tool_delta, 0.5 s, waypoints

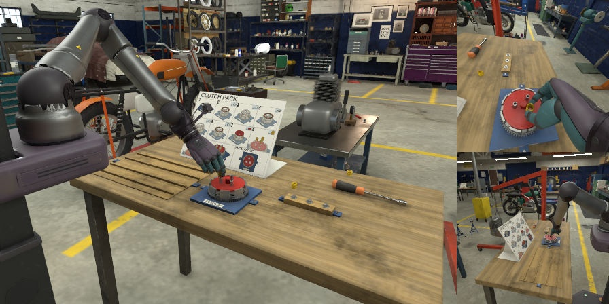R -26 406 933, 36 90 24, 53 1 -85, 6, tips 15 31 124, 16 60 126, 7 45 63, -10 43 56, -22 41 51. Base. Camera 489, 0 34 94, 100 0 0

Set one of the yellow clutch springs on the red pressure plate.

R494499512500500500494t500508498i501492497m500500500r500500500l500500500
